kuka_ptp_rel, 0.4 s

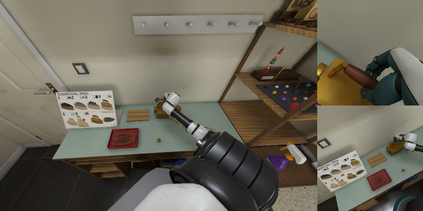R joints 1 38 95 4 -58 48, 477 -513 155, 18 -10 -98, 79 -58 20, 18, tips 15 30 124, 23 63 125, 6 63 125, -10 43 56, -22 42 51. Torso joints 458. Base. Camera 52 -60 761, 53 -46 -72, -66 -75 0

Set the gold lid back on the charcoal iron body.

PTP_REL {A1 4.57, A2 -0.82, A3 -3.41, A4 4.34, A5 -4.43, A6 -4.33}
GRIP(3.4)
